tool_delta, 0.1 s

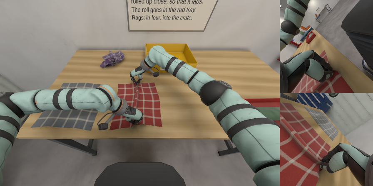R -24 443 422, -3 100 0, -100 -3 0, 0, tips 13 28 105, 18 38 104, 4 38 105. L -18 444 176, 3 100 0, -100 3 0, 0, tips 12 -26 103, 18 -36 103, 4 -35 103. Base. Head 0 42. Camera 468, 0 79 61, 100 0 0

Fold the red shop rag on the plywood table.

R501500489t503530487i497483490m500490494 L501500488500500500500t503476490i497515490m500507496 B500500500
